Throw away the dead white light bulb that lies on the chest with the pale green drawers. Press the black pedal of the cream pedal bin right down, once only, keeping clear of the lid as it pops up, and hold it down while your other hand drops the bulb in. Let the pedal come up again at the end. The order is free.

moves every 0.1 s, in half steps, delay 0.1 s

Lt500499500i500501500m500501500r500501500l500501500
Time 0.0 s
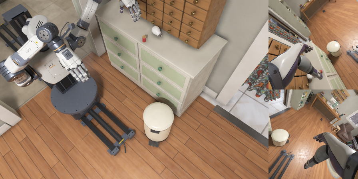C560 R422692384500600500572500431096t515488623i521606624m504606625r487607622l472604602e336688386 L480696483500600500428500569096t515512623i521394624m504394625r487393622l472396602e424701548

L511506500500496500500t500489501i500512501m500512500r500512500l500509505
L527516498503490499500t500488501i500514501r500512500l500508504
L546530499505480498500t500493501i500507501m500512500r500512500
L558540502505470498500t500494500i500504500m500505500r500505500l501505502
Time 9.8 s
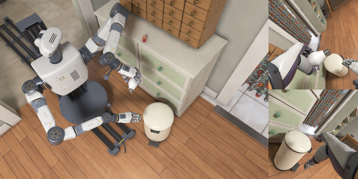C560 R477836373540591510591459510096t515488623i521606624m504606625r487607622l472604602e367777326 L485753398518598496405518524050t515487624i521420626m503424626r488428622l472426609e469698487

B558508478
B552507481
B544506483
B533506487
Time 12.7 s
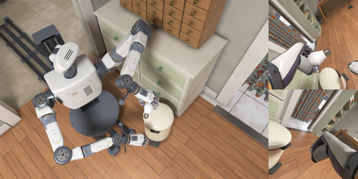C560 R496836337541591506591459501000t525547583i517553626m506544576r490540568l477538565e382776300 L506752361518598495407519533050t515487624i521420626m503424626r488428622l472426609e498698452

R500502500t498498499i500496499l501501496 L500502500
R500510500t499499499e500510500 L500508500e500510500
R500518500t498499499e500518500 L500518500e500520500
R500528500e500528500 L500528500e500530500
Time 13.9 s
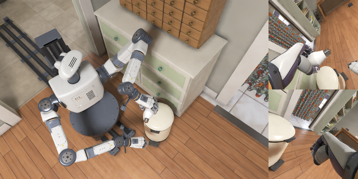C560 R496854337541591506591459501000t521544581i517548625m506544574r490540566l478539559e382794300 L506771361518598495407519533050t515487624i521420626m503424626r488428622l472426609e499714451

R500546500e500546500 L500546500t500483498i500511498m501507498e500544500
R500542500e500544500 L500544500e500544500
R500540500e500542500 L500540500e500544500
R500544500e500544500 L500542500e500544500
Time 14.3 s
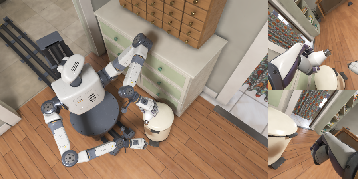C560 R496863337541591506591459501000t521544581i517548625m506544574r490540566l478539559e382803300 L506780361518598495407519533050t515487624i521420625m504424625r488428622l472426609e499723451

R500544500e500544500 L500544500e500544500
R500544500e500542500 L500544500e500544500
R500540500e500540500 L500540500e500544500
R500544500e500544500 L500544500e500544500
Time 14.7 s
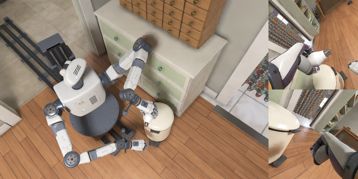C560 R496872337541591506591459501000t521544581i517548625m506544574r490540566l478539559e382812300 L506788361518598495407519533050t515487624i521420625m504424625r488428622l472426609e499732451

R500544500e500544500 L500544500e500544500
R500544500e500544500 L500542500e500542500
R500540500e500540500 L498538499e500542500
R500542500e500544500 L500542500e500542500
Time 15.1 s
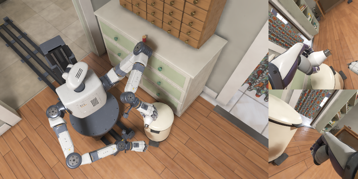C560 R496880337541591506591459501000t521544581i517548625m506544574r490540566l478539559e382821300 L506797361518598495407519533050t515487624i521420625m504424625r488428622l472426609e499741451

R500542500e500542500 L500542500e499542502
R500542500e500542500 L500542500e499542502
R500542500e500542500 L500542500t501481498e500544500
R500544500e500544500 L500544500e500544500
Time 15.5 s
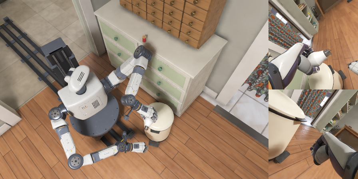C560 R496889337541591506591459501000t521544581i517548625m506544574r490540566l478539559e382829300 L506805361518598495407519533050t515487624i521420625m504424625r488428622l472426609e499749451

R500546500e500546500 L500546500e500544500
R500544500e500544500 L500544500e500544500
R500544500e500544500 L500542500e500544500
R500542500e500542500 L500542500e500544500
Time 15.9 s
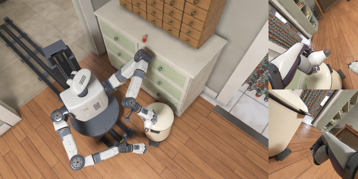C560 R496898337541591506591459501000t521544581i517548625m506544574r490540566l478539559e382838300 L506814361518598495407519533050t515487625i521420625m504424625r488428622l472426609e499758451

R500542500e500542500 L500542500e499544502
R500536500e501538498 L500536500e497544501
R500530500e501530498 L500528500e497540503
R500518500e501520498 L500518500e499526502
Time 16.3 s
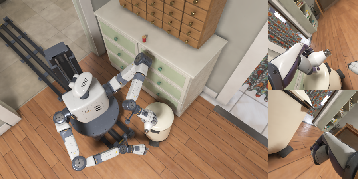C560 R496906337541591506591459501000t521544581i517548625m506544574r490540566l478539559e382846300 L506823361518598495407518533050t515487625i521420625m504424625r488428622l472426609e499767451

R500510500 L499510502e500512500
Lt502482498
L500502500
hold
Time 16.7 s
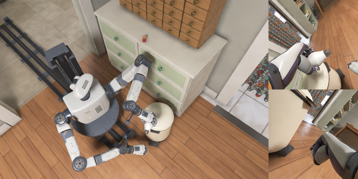C560 R496908337541591506591459501000t521544581i517548625m506544574r490540566l478539559e382849300 L506825361518598495407519533050t515487625i521420625m504424625r488428622l472426609e498770452

hold
R508516512
R518534525499500502500
R528556542
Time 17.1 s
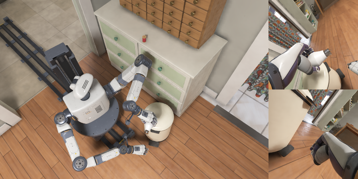C560 R496909337541591506591459501000t521544581i517548625m506544574r490540566l478539559e383850301 L506825361518598495407519533050t516487625i521420625m504424625r488428622l472426609e499770451

R536570549500500504500
R540582555500502506500
R540586555499502508500
R535588551499502508500
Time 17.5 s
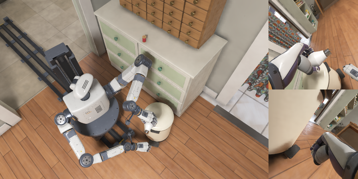C560 R503922346538592506592462501000t521544581i517548625m506544574r490540566l478539559e391860309 L506825361518598495407519533050t516487625i521420625m504424625r488428622l472426609e498770451

R533588546497502507500e532574576
R524582536498502506500e515580575
R515572526e505572567
R510558513499500502500e498554553
